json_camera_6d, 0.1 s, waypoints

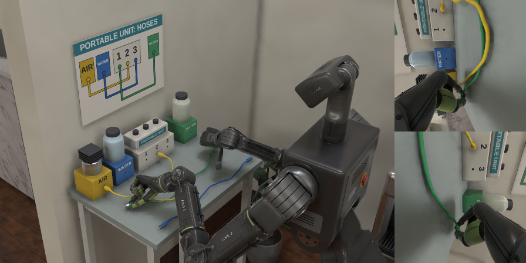R 67 58 1982, 27 22 94, -92 -24 32, 0, tips 12 35 124, 16 56 126, 7 44 64, -10 41 57, -21 41 52. L -217 243 1671, -70 71 8, 41 49 -77, 0, tips 13 -37 125, 16 -58 127, 7 -44 64, -10 -41 57, -21 -41 52. Base. Camera 1935, 1 -86 -51
{"right": {"position": [0.067, 0.058, 1.982], "rotation": [-0.297, 0.946, -0.133, -0.916, -0.243, 0.319], "gripper": 0.000, "thumb": [0.012, 0.035, 0.124], "index": [0.016, 0.056, 0.126], "middle": [0.007, 0.044, 0.064], "ring": [-0.010, 0.041, 0.057], "little": [-0.021, 0.041, 0.052]}, "left": {"position": [-0.217, 0.243, 1.671], "rotation": [0.581, 0.510, 0.634, 0.409, 0.491, -0.769], "gripper": 0.000, "thumb": [0.013, -0.037, 0.125], "index": [0.016, -0.058, 0.127], "middle": [0.007, -0.044, 0.064], "ring": [-0.010, -0.041, 0.057], "little": [-0.021, -0.041, 0.052]}, "base": [0.000, 0.000, 0.000]}

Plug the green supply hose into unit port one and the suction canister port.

{"right": {"position": [0.067, 0.039, 1.972], "rotation": [-0.205, 0.965, -0.166, -0.963, -0.168, 0.212], "gripper": 0.000, "thumb": [0.018, 0.054, 0.117], "index": [0.020, 0.036, 0.118], "middle": [0.007, 0.045, 0.063], "ring": [-0.010, 0.041, 0.057], "little": [-0.021, 0.040, 0.052]}, "left": {"position": [-0.209, 0.217, 1.669], "rotation": [0.612, 0.542, 0.576, 0.313, 0.503, -0.806], "gripper": 0.000, "thumb": [0.017, -0.058, 0.117], "index": [0.020, -0.034, 0.117], "middle": [0.007, -0.044, 0.064], "ring": [-0.010, -0.041, 0.057], "little": [-0.021, -0.040, 0.053]}, "base": [0.000, 0.000, 0.000]}
